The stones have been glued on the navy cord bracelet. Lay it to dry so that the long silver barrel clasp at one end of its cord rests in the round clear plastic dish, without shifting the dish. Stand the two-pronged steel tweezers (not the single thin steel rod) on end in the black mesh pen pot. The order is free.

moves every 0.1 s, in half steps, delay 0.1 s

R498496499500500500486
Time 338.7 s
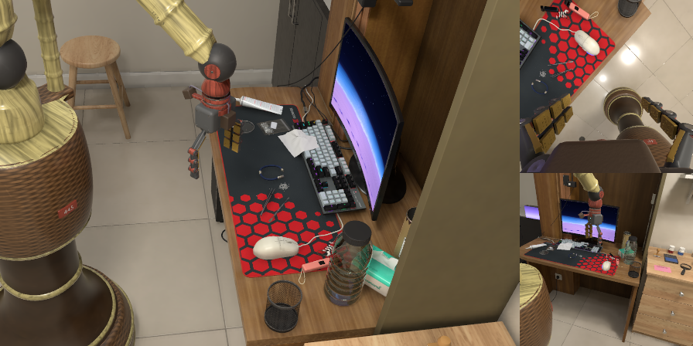C540 R486729527499600500442500419132e405595545

R505504511500494500500
R516518526500484500472
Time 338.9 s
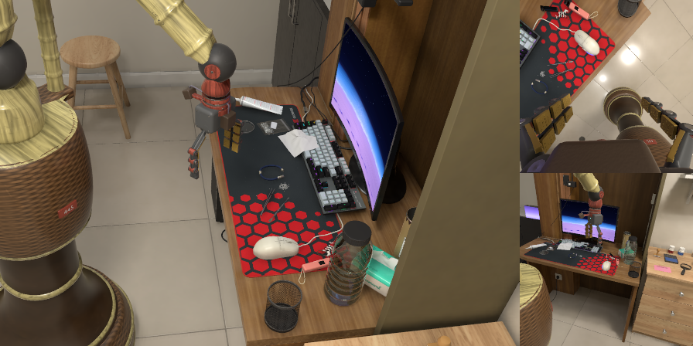C540 R486729527499600500442500419132e405595545

R531536549500472500500
R545550566500462500460
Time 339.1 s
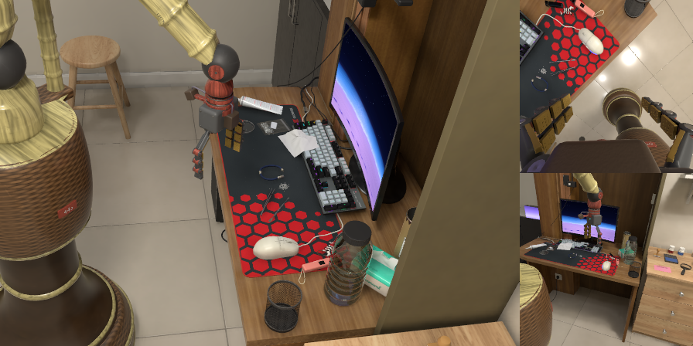C540 R488732530499600500448499415132e407596545

R555560580499456498460
R559564585501452498460
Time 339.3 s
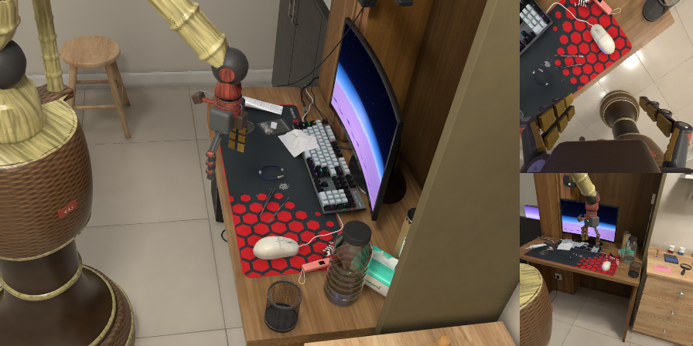C540 R493738538498600500461499408122e413599547

R559564585501450498460
R559564585501450498460
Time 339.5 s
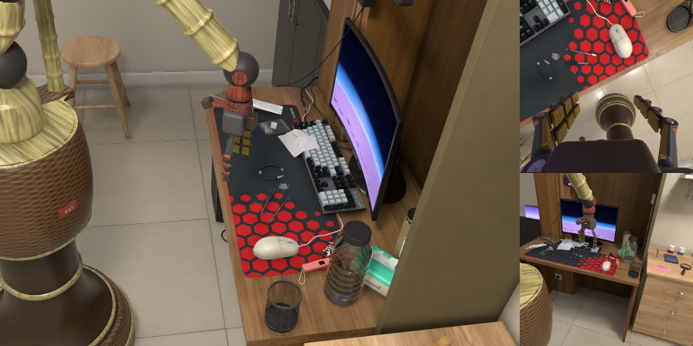C540 R500745546499600499477499403105e420604551

R557564585501450498461
R557564587501450498460
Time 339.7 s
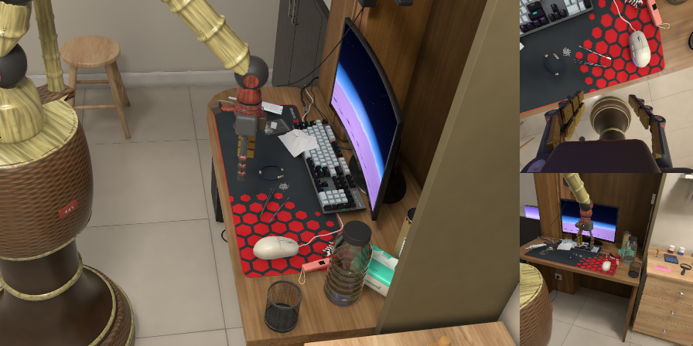C540 R506752555498600499494499400087e427610554

R559564587501452498465
R559564585503452497460
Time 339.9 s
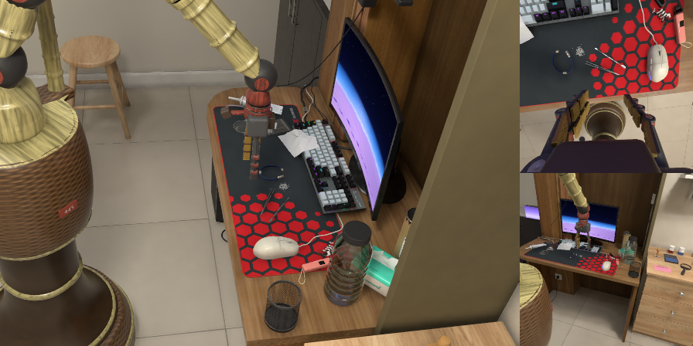C540 R512758564499600499512499401068e433616559

R559566585503454497500
R561564584501454498465
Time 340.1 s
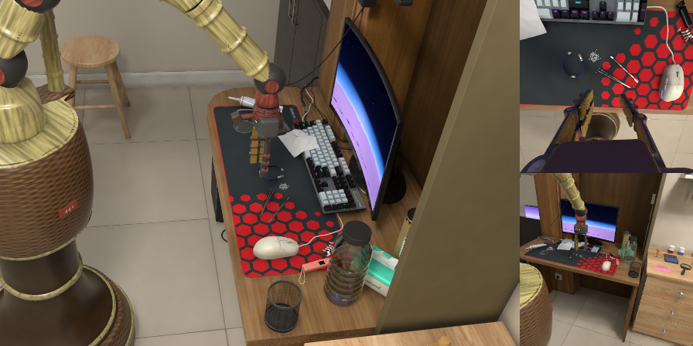C540 R519765572499600500528500404050e439624563

R558562583501458498500
R555558578501462498500
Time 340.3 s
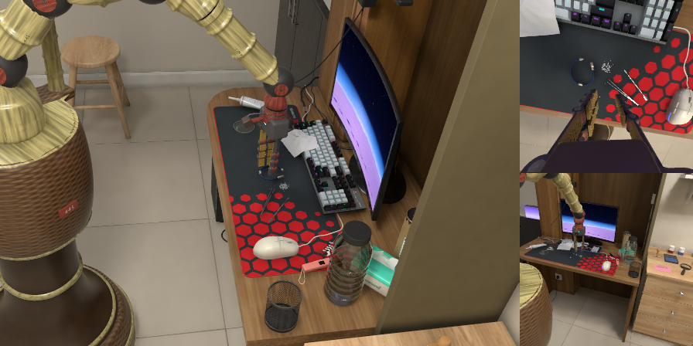C540 R525772581498600499543500410032e445632568

R542548565501470498500
R531532547503478495500
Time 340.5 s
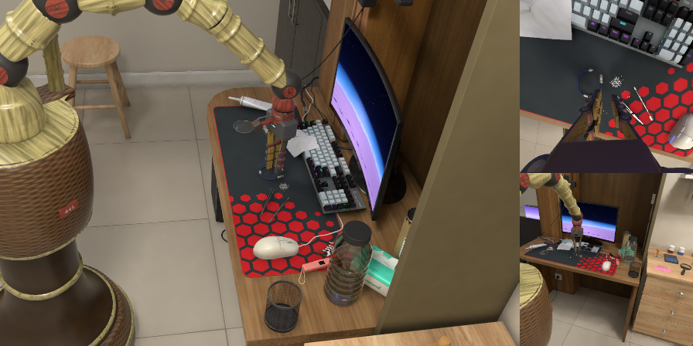C540 R531779588498600499554500416020e450641573

R516516526503488495500
R507502508
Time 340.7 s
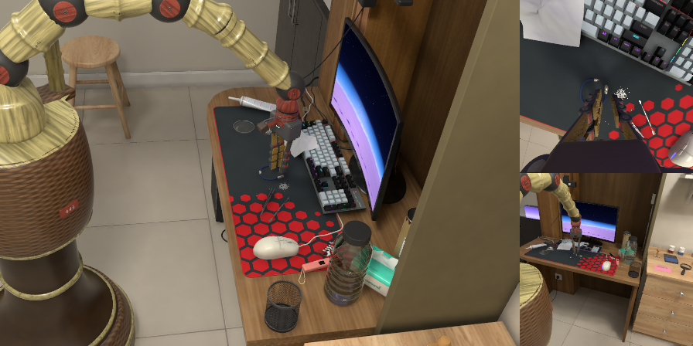C540 R534782593499600500559500420020e452646576

hold
hold
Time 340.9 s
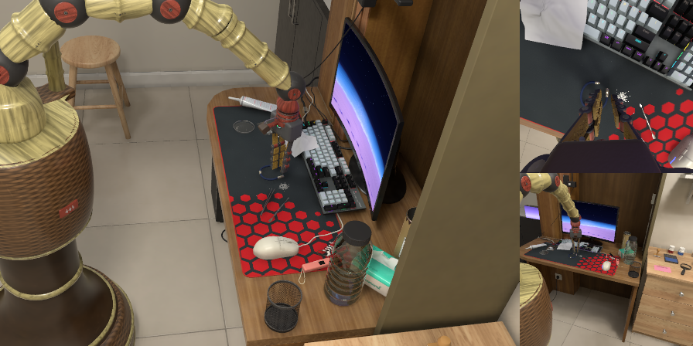C540 R534783593500600500560500420020e453647576

R498498499500500500500
hold
